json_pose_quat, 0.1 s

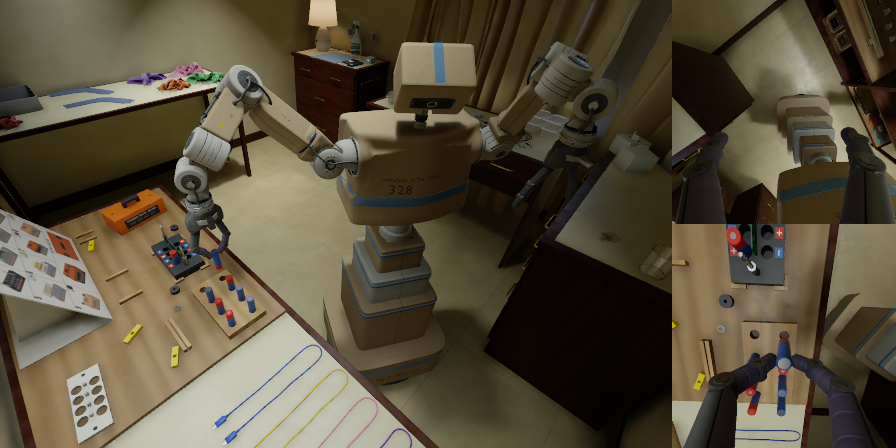R 184 -622 937, 0 0 -100, -51 86 0, 13, tips 0 -15 146, 0 15 146. L 371 173 1113, 0 0 -100, 0 -100 0, 126, tips 0 75 146, 0 -74 147. Base. Camera 867 -479 1556, -74 21 -64, 25 97 2
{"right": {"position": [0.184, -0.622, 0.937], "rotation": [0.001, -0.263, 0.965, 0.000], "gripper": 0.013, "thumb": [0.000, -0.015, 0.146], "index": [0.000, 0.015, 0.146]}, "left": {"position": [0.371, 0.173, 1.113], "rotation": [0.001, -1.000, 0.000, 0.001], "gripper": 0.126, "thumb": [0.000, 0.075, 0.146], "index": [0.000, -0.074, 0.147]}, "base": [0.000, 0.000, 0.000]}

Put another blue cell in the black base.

{"right": {"position": [0.172, -0.637, 0.950], "gripper": 0.000, "thumb": [0.000, -0.007, 0.143], "index": [0.000, 0.001, 0.141]}, "left": {"rotation": [0.000, -1.000, 0.000, 0.000]}}
